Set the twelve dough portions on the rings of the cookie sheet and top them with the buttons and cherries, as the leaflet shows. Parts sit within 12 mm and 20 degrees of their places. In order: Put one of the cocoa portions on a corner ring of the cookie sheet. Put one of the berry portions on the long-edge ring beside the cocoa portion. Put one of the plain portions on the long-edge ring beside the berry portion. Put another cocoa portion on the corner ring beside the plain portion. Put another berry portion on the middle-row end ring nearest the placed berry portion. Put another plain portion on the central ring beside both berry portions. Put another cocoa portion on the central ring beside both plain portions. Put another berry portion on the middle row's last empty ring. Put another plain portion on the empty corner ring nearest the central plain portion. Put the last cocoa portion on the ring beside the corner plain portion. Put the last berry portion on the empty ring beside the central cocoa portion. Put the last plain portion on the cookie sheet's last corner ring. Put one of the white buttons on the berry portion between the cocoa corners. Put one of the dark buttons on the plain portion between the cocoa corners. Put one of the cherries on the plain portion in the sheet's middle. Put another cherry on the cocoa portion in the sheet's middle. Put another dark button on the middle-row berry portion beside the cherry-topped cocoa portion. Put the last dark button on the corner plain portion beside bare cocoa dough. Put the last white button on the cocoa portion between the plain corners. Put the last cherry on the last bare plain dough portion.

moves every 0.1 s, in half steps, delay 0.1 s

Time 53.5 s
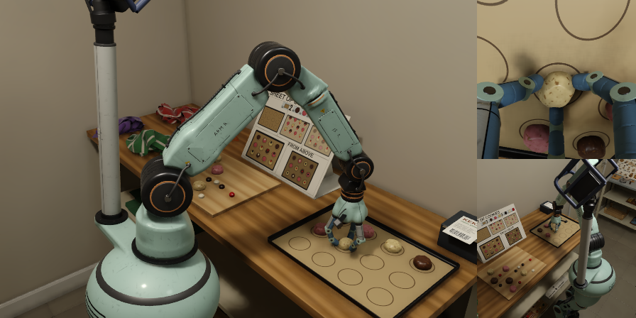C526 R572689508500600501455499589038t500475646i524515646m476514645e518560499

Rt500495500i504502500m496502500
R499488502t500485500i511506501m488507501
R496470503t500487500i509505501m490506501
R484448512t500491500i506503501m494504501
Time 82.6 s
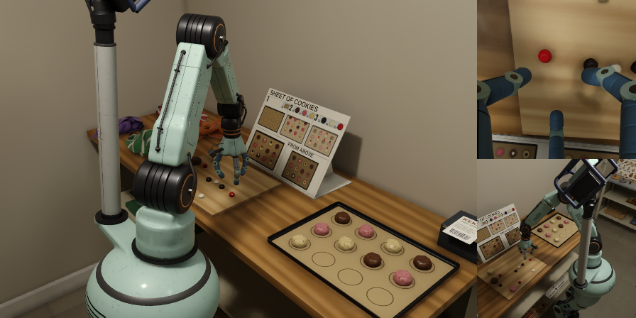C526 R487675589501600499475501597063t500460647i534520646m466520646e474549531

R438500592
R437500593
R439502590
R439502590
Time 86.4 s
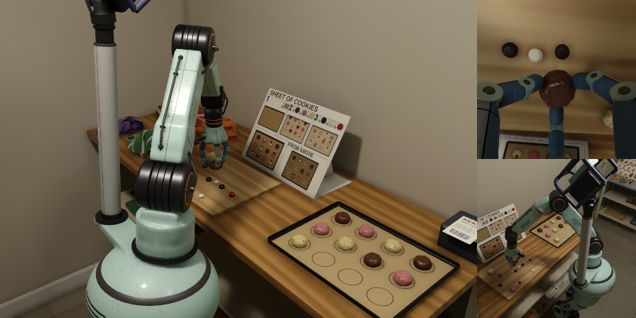C526 R478675603500600501475499597037t500475646i524514646m477514646e471553538

R561500410
R562500408
R562500411
R564500408
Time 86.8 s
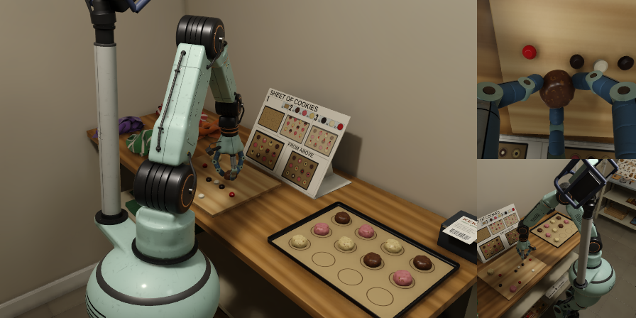C526 R493675581500600501475499597037t500475646i524513646m477514646e477547527

R563500409
R563500409
R563500409
R562500411
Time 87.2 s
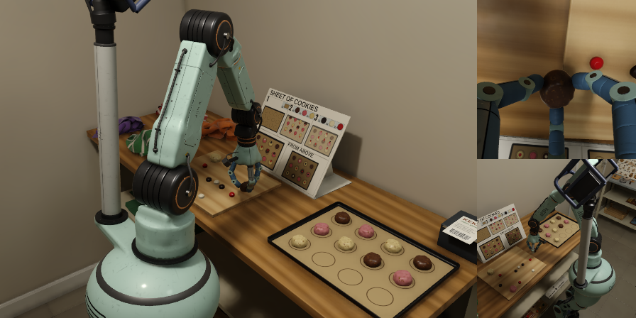C526 R507675561500600501475499597036t500475646i524513646m477514646e481543516

R562500411i490496497m509494497
R563500409500500500500
R562500411
R563500409
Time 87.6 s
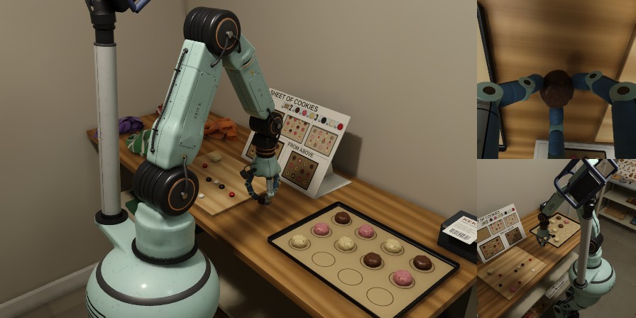C526 R519676544499600501475498597036t500475646i523514646m476513646e485541508

R563500409
R565500410
R565500410
R563502409
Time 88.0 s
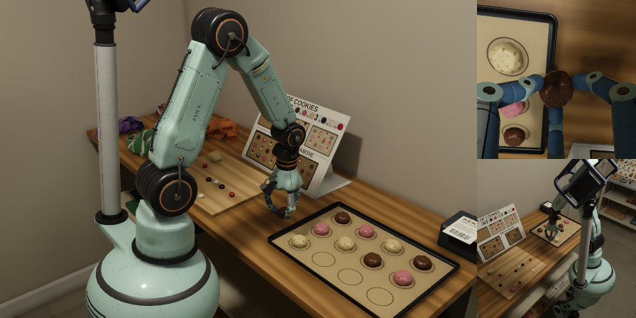C526 R533675524499600501475498597036t500475646i523514646m476513646e490541501

R563502409
R565508410m510496496
R562518415
R553536429
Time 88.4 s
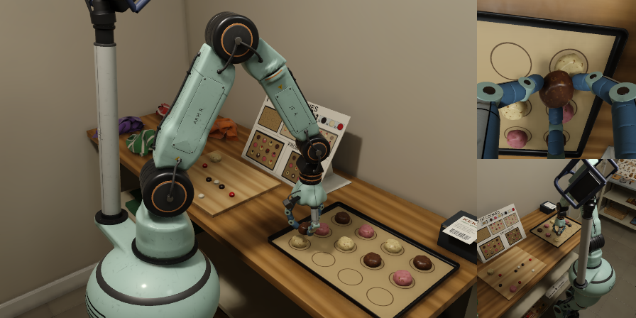C526 R547677504499600501475499597036t500475646i523514646m477513646e498544495

R541554445
R526558469
R510548490i491494496
R501528498
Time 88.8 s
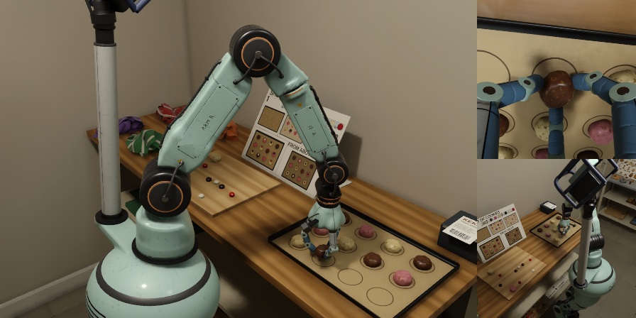C526 R554688494499600500475499597036t500475646i523514646m477513646e510551493

Rt500505499i492495497m508497498
Rt500504499i494497498m506498498
hold
Rt500504499i495498498m506498498
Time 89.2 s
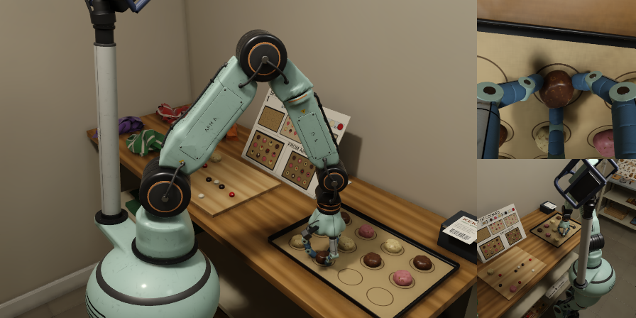C526 R554689494500600500475500597036t500475646i523514646m477513646e510552493

Rt500501500i498499500m502499500
R502500501t500499500i501500500m499500500
Rt500497500i503501500m497501500
Rt500495500i504502500m496503500
R500488500t500485499i511507500m488507500
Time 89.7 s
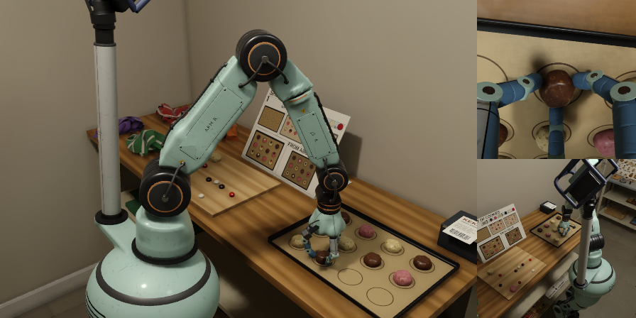C526 R554689494500600500475500597041t500473647i526514646m475514646e510552493

R496470503t500488500m491506501
R485448515i506504500
R469436531
R446448553
